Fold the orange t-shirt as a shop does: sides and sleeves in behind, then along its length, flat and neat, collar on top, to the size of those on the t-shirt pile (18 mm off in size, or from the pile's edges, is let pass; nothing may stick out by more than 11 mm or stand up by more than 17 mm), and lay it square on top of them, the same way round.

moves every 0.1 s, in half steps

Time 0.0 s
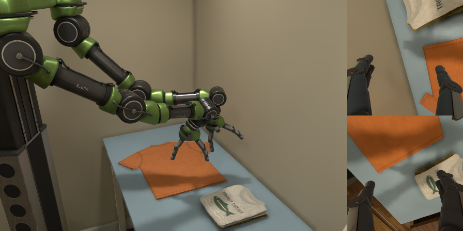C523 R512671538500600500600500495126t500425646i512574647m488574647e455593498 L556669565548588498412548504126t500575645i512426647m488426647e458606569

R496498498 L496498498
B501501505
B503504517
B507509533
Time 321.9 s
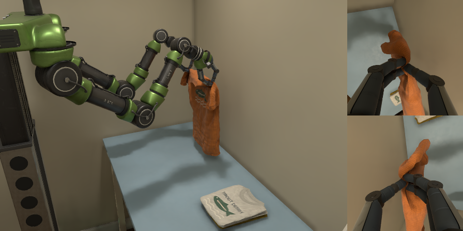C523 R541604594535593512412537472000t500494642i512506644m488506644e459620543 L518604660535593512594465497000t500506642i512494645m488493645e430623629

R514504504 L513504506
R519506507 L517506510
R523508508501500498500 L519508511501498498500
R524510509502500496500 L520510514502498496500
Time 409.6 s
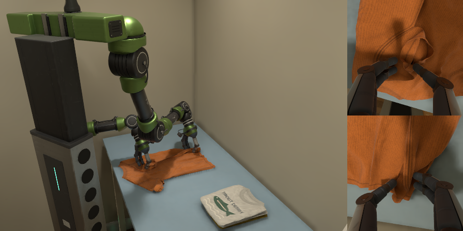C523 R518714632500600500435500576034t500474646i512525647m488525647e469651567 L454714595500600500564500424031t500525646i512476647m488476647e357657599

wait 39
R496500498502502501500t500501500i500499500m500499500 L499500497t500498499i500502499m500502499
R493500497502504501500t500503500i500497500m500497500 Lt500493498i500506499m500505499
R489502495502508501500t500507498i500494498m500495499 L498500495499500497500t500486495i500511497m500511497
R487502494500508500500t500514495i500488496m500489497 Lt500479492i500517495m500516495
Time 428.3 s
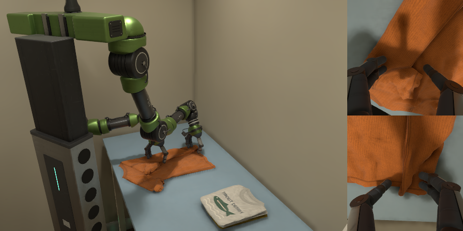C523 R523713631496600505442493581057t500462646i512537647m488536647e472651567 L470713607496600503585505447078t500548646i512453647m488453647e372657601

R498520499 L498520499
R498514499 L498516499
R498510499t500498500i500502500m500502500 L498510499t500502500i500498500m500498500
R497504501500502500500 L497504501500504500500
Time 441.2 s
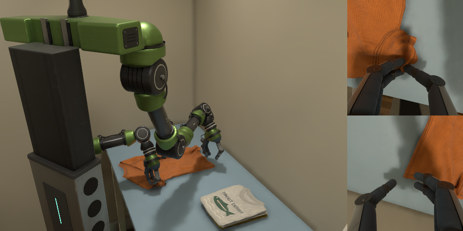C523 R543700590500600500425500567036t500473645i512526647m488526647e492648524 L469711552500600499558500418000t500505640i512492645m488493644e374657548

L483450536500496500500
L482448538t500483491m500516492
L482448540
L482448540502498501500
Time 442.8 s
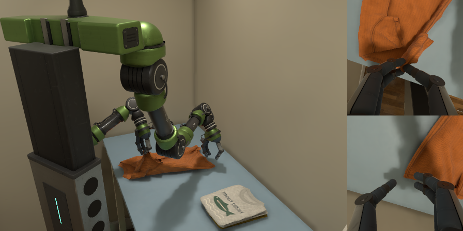C523 R543700590500600500425500567036t500473645i512526647m488526647e492648524 L458686579500600500563500422000t500505641i512492645m488493644e378657548

L481532537
L481534535500498500500
L488526525
L494514513502498501500
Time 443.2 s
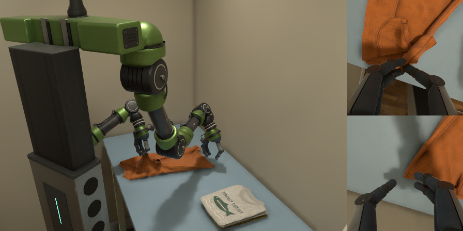C523 R543700590500600500425500567036t500473645i512526647m488526647e492648524 L455691585500600499564499423000t500505641i512492645m488493644e378657547

hold
hold
hold
hold
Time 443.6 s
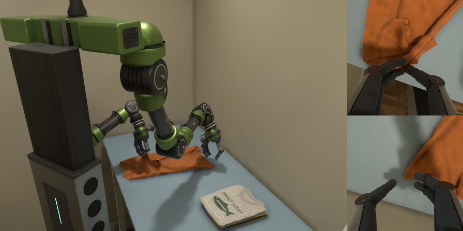C523 R543700590500600500425500567036t500473645i512526647m488526647e492648524 L455692586500600500564500423000t500505641i512492645m488493644e378657547

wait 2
R496500500t500501500i500498499m500498499 L494502504
R491502500501502498500t500504499i500495499m500496499 L490508511
R486504502t500501500i500498499m500499500 L484516521500498500500
R481504502t500504499i500496499m500497499 L480522528500496500500
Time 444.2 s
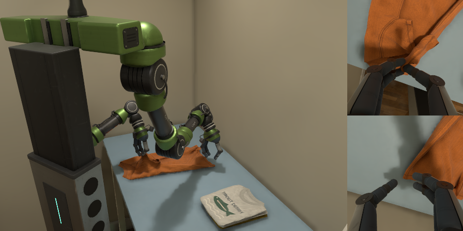C523 R542701590501600500426501567031t500475645i512523646m488524646e491648524 L454694588500600500564500423000t500505641i512492645m488493644e378657547

R479504503500502500500t500499501i500502501m500501501 L479526530
R477506502i500502501 L479528530500496500500
R477506502500504500500 L482528529
R479506503i500501500m500501500 L483530527500498500500
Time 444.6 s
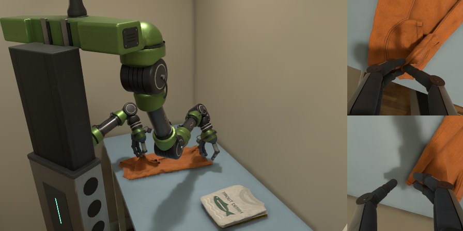C523 R538702591501600500427501568033t500474645i512525647m488525647e490648524 L450699594500600500566500425000t500505641i512492645m488493644e379657547

R478504505 L486530526500498500500
R478504505502502501500 L487530523
R480504504 L490524517500498500500
R486504502 L492518512
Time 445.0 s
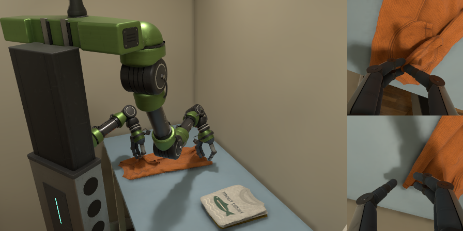C523 R535703592500600500428500569034t500474646i512525647m488525647e489648524 L448704598500600499567499425000t500505641i512492645m488493644e380657547

L495510506
R496500498
hold
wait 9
R497500501500502500500t500499500i500501500m500501500
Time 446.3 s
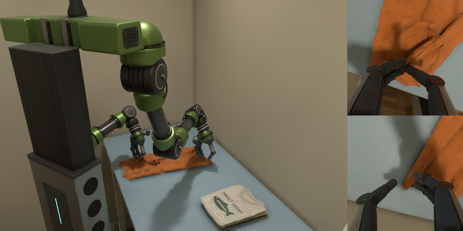C523 R535703592500600500428500569034t500474646i512525647m488525647e489649524 L448705599500600499567500426000t500505641i512492645m488493644e380657547

R495502506497506501500t500496500i500504500m500504500
R493508515497510501500t500495500
R491512520500512500500
R490516522500514500500t500496500i500504500m500504500
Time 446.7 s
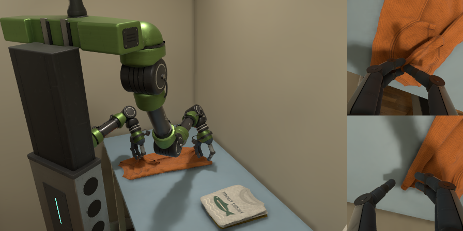C523 R534704594500600499431500573041t500470646i512528647m488529647e489647527 L448705598500600499567500426000t500505641i512492645m488493644e380657547

R491518520500512500500t500497500i500504500m500504500
R492518516500512500500t500497500i500504500m500504500
R494520513
R497520507500506500500
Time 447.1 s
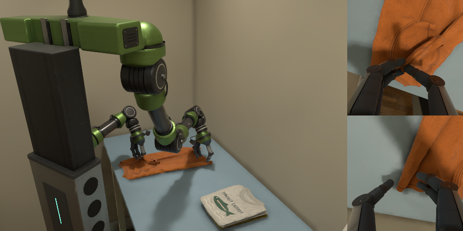C523 R532708598500600499436501577048t500467646i512532647m488532647e490645531 L448705599500600499567500426000t500505641i512492645m488493644e380657547

R497520503500504500500t500499500
R499520502
R498520499502504501500
R498520499
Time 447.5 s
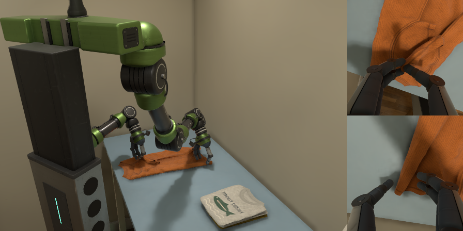C523 R532712598500600499438500578050t500466646i512533647m488533647e491644533 L448705599500600499567500426000t500505641i512492645m488493644e380657547

R499520497
R499516497
R499510497
hold
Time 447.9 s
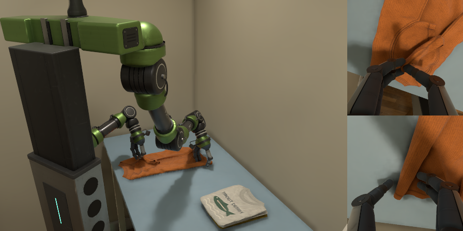C523 R532715598500600500439500579050t500466646i512533647m488533647e491644533 L448705599500600499567500426000t500505641i512492645m488493644e380657547

hold
R501500498
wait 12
R498498499499500497500t500501500i500499500m500499500
hold
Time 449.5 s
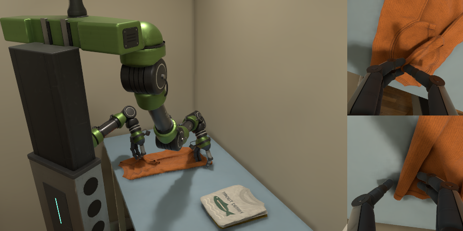C523 R532715598500600500439500579049t500466646i512533647m488533647e491644533 L448705599500600499567500426000t500505641i512492645m488493644e380657547

R498500499497500497500t500504499i500497499m500497499
R499500497495498496500t500503500i500497500m500497500
R499500497494498495500t500506499i500495499m500495499
R498500499494500495500t500502500i500497500m500498500
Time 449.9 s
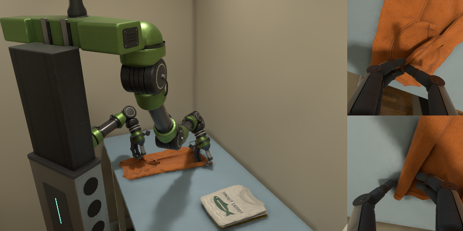C523 R532715598502600497438504579043t500470645i512530646m488530646e491643534 L448705599500600499567500426000t500505641i512492645m488493644e380657547

R498498499494500495500t500505500i500497500m500497500
R501498498494500495500t500511498i500492499m500492499
R502498496494500495500t500503501i500496501m500496501
R503498495494500495500t500503501i500496501m500496501
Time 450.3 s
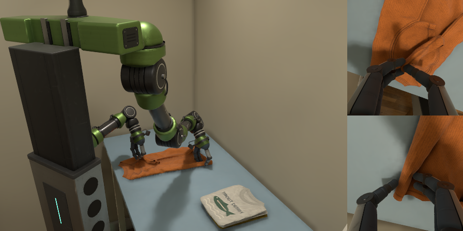C523 R532715598505600493438508578028t500478644i512524646m488524646e490642536 L448705599500600499567500426000t500505641i512492645m488493644e380657547

R501498494494500495500t500499501i500500501m500500501
R501496494495500496500t500512496i500491497m500491497
R500496496495500496500t500523491i500482494m500482494
R502496496495500496500t500527487i500478492m500479492
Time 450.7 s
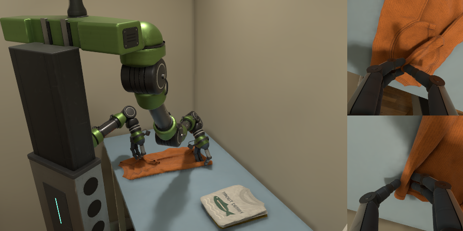C523 R533715597508599490439513578012t500487642i512516644m488516644e490641537 L448705599500600499567500426000t500505641i512492645m488493644e380657547

R501496498495500496500t500520490i500483494m500483494
R501496498495500496500t500511495i500488496m500489496
R499494497t500509497i500490497m500491498
R500492496497500497500t500510496i500489496m500490497
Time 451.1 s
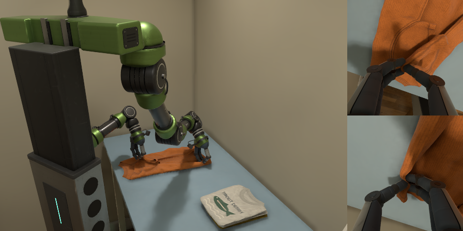C523 R533715597510599488439516578000t500497638i512508643m488508642e490641539 L448705599500600499567500426000t500505641i512492645m488493644e380657547

R500492496496500498500t500513494i500487495m500488495
R502492496496500498500m500487495
R501492498
R501492498499500497500t500512494
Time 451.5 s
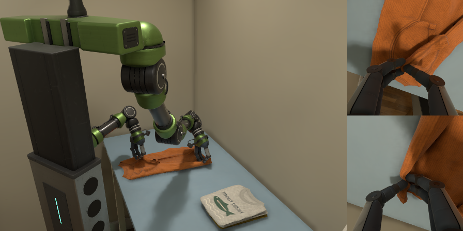C523 R533713597511598485439518577000t500497640i512508644m488508644e490640539 L448705599500600499567500426000t500505641i512492645m488493644e380657547

Ri500488495m500488495
Rt500510495i500489495m500489495
Rt500509496i500489496m500490496
Rt500512494i500487495m500488495
Rt500515492i500485493m500486493
Rt500516491i500484492m500485493
Rm500484493
Rt500516491
hold
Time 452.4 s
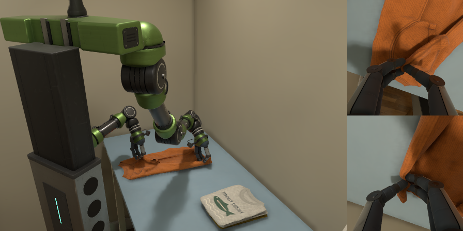C523 R533713597512598485439519577000t500497641i512508645m488508644e490640539 L448705599500600499567500426000t500505641i512492645m488493644e380657547

Ri500484492
Rm500484492
Ri500483492
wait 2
R498498499t500517490 L498498499503500499500
R497496503499500502500
R495492506 L500500500
R495488511 L499502502
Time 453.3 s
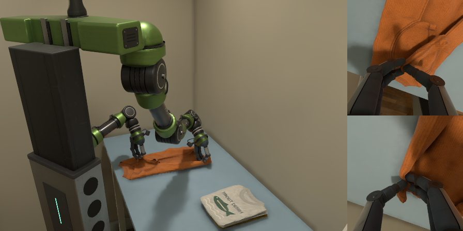C523 R533712598511598485439519577000t500497641i512508645m488508644e490640540 L448705599500600500567500426000t500505641i512492645m488493644e379657547

R492486516 L499504502500498500500
R491486520 L498504504
R489490519 L498504504
R488492521 L497506505
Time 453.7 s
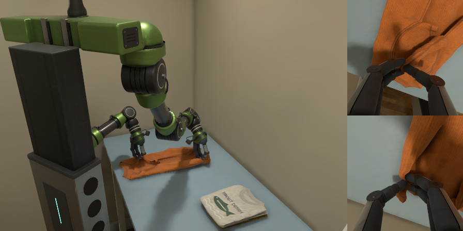C523 R531710601511598485439519577000t500497641i512507645m488508644e490638543 L448706600500600500567500426000t500505641i512492645m488493644e380657547

R488496521 L497506505
R488498521 L497508505
R489500524 L499510506
R489502524 L499512506
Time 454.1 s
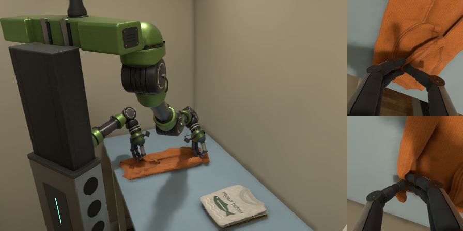C523 R530710605511598485439519577000t500497641i512507645m488508644e490634547 L448707601500600500567500426000t500505641i512492645m488493644e380657548

R490504522 L499512506
R490506517 L500512504
R491504515 L498512504
R490504511 L499510502
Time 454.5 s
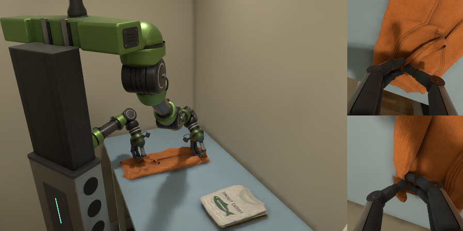C523 R528712609511598485439519577000t500497641i512507645m488508644e491629553 L448709602500600500567500426000t500505641i512492645m488493644e381657548

R491504509 L499510502
R494506508502500501500 L499508502
R497506507 L500508500
R496504505 L500506500
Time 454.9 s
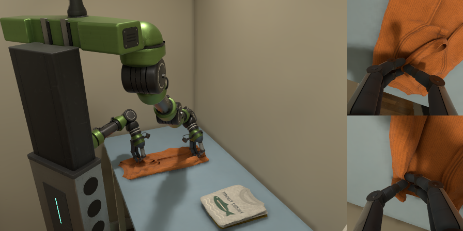C523 R527713611511598485439518577000t500497641i512507645m488508644e491625556 L448711603500600500567500426000t500505641i512492645m488493644e381657548

R497502503502500501500 L500504500
hold
R499498497502500501500
L499500497
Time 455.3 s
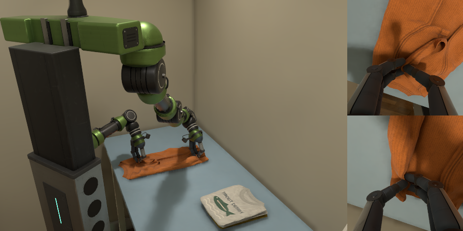C523 R527713612511598486439518577000t500497641i512507645m488508644e491624557 L448712603500600500567500426000t500505641i512492645m488493644e381657549

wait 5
R500498496
L502498496
hold
R500498496
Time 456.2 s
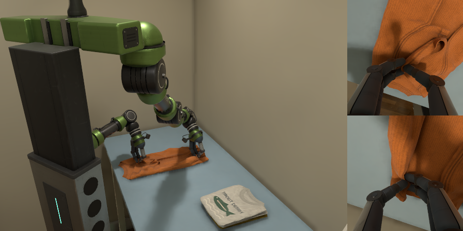C523 R527713611510598486439517577000t500497641i512507645m488508644e491625557 L448712603500600500567500426000t500505641i512492645m488493644e381657548

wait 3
Rt500515492i500485493m500486493 Lt500485492i500515493m500515493
R499498497502500501500t500504498i500494497m500494497 Lt500495498i500506497m500505497
R498498499504500502500t500491503i500504501m500504501 L498500499t500507503i500496501m500495501
R498498499507500503500t500486505i500508502m500508502 Lt500513505i500491502m500491502
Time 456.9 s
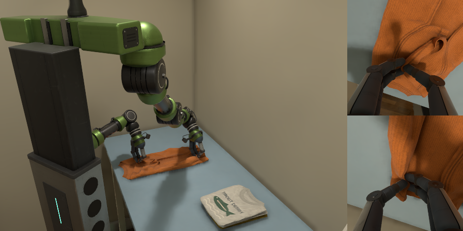C523 R527713611510599487439517578000t500496641i512508645m488508645e491626556 L448712603500600500567500426000t500506641i512491645m488492645e381657548

R497498501508500506500t500482505i500512502m500512502 Lt500516505i500489502m500488502
R495498502510500507500t500490503i500508502m500508502 L498500499500502500500t500510502i500492501m500492501
R495498502509500509500t500494501i500506501m500506501 Lt500506500i500494500m500494500
R496498505510500507500t500497500i500504500m500504500 Lt500503500i500496500m500496500
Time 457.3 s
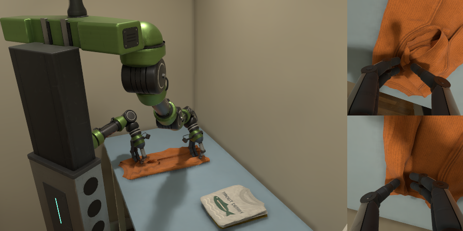C523 R526713612507599492439511578021t500480646i512518647m488518647e491630552 L448712603500600500567500426022t500520645i512482647m488481646e381657549

R496498505511500510500 L501496498
R494498508513500510500t500498500 L501494498t500502500i500497500m500497500
R496498509513500510500 L501490498t500502500
R496498509513500510500i500501500m500501500 L499488497t500502500i500498500m500498500
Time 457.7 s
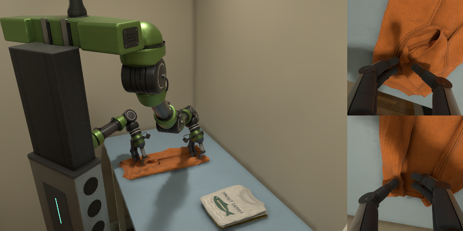C523 R525713614502600498438503579026t500478646i512521647m488521647e491632549 L448711603500600500567500426027t500522646i512478647m488478646e381657549

R496496509515500511500 L499486497
R494496508515500511500 L499484497t500502500i500498500m500498500
R494494508515500511500 L502480496
R495490506513500510500 L502478496
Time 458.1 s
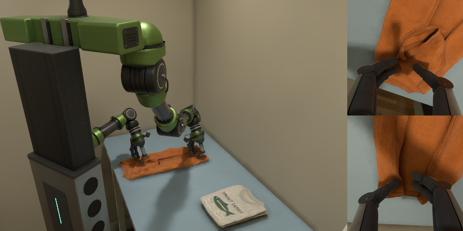C523 R524713616495600507439492579027t500478646i512522647m488522647e491635546 L448709603500600500567500426031t500525646i512476647m488476646e381657549

R494482504511500510500 L504474495t500501500i500499500
R493476501509500509500t500499500 L504474495t500502500i500498500m500499500
R491470500508500506500 L505474494t500501500i500499500
R490468498i500501500 L507476494t500502500i500498500m500498500
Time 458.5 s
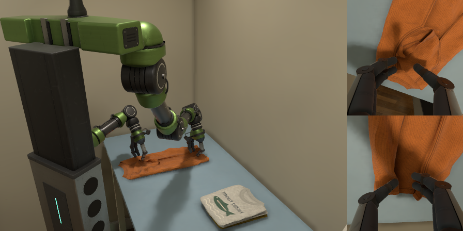C523 R523710617490599513439484578028t500477646i512522647m488522647e491638542 L448705602500600500567500426034t500526646i512475647m488475646e381657549

R490466493502498501500 L508476493
R488462492500496500500t500499500m500501500 L508478493t500502500i500498500m500498500
R486460487498496499500 L508478493m500498500
R487460485497496497500 L509480491
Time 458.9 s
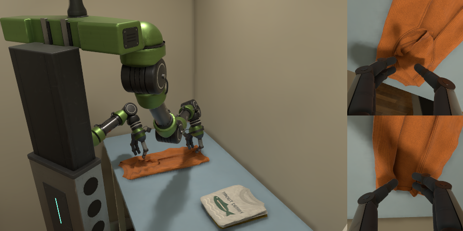C523 R521704616489599513438483577029t500476646i512522647m488522647e490640540 L450701601500600500567500426038t500528646i512473647m488473646e382657549

R489466486495496496500 L508484493t500501500i500499500
R492474490 L505490494
R494486493 L502494496
hold
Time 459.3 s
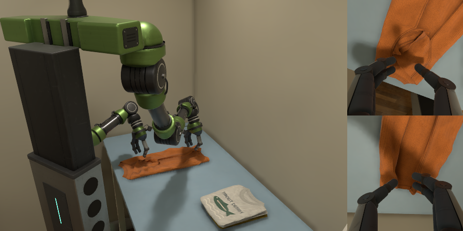C523 R520699614491599511437486576030t500476646i512522647m488523647e489641539 L451699600500600500567500426040t500529646i512472647m488472646e382657550

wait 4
R498498499
hold
hold
Rt500501500m500499500 L499502497502500501500
R499500497500498500500 L497506497505500504500i500499500m500499500
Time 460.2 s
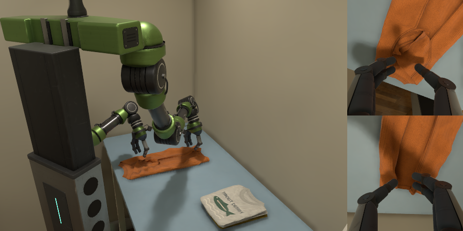C523 R520699615491599511437486576029t500476646i512522647m488522647e489641539 L451699600500600500567500426040t500529646i512472647m488472646e382657550

R497500497 L495512497507500508500
R496500494t500499500m500501500 L489518499511502510500t500501500i500498500m500498500
R494500493 L487524500514502513500i500499500
R493500490i500501500m500502500 L487528500516504514500t500502500i500499500
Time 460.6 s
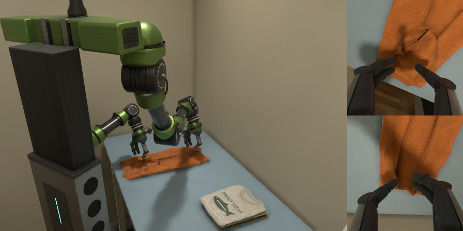C523 R519699614491599511436486575030t500476646i512522647m488523647e488641538 L449702601494600507566509425042t500530646i512471647m488471647e381657549

R490500489500498500500 L486530502516504514500
R490500489t500498500i500502500m500502500 L488528503514504513500
R488502488500498500500 L490528507513502510500
R487502485500498500500i500502500m500502500 L494524508511502510500
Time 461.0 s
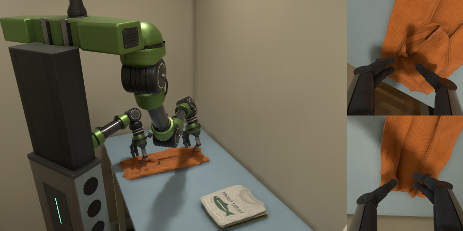C523 R517699612491599511435486575033t500474646i512524647m488525647e487642537 L447707602487598515563520425043t500531646i512471647m488470647e380657548

R487504485 L496524509510502507500
R487502485500496500500t500498500i500502500m500502500 L497522512508502506500
R487504485 L497518512
R486504483t500498500i500502500m500502500 L496512514503502503500
